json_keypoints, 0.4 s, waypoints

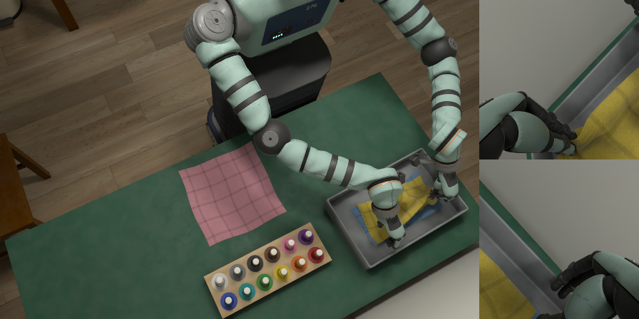R 680 2 84, 0 0 -100, 100 4 0, 30, tips 13 18 105, 17 61 105, 3 61 105. L 651 190 81, 0 0 -100, -100 -5 0, 0, tips 13 -34 106, 21 -41 105, 4 -42 106. Base. Camera 684 -459 1152, -32 17 -93, 44 90 1
{"right": {"points": [679.6, 1.5, 204.0, 654.6, 1.0, 83.9, 705.0, 2.9, 84.0], "thumb": [12.7, 17.7, 104.5], "index": [17.4, 60.7, 105.2], "middle": [3.3, 60.8, 105.4]}, "left": {"points": [650.8, 189.7, 200.6, 641.3, 189.5, 80.5, 661.2, 190.4, 80.6], "thumb": [13.2, -33.6, 106.0], "index": [21.4, -41.3, 105.3], "middle": [4.3, -41.9, 106.3]}, "base": [0.0, 0.0, 0.000]}

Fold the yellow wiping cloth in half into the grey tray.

{"right": {"points": [679.7, 1.4, 203.9, 654.6, 1.0, 83.9, 704.9, 2.9, 83.9], "thumb": [12.9, 17.6, 104.5], "index": [17.3, 60.1, 105.1], "middle": [3.3, 60.9, 105.4]}, "left": {"points": [653.4, 192.0, 199.1, 643.9, 191.8, 79.0, 663.9, 192.8, 79.1], "thumb": [14.7, -55.9, 98.3], "index": [15.7, -28.5, 99.6], "middle": [4.2, -34.3, 102.2]}, "base": [0.0, 0.1, 0.000]}
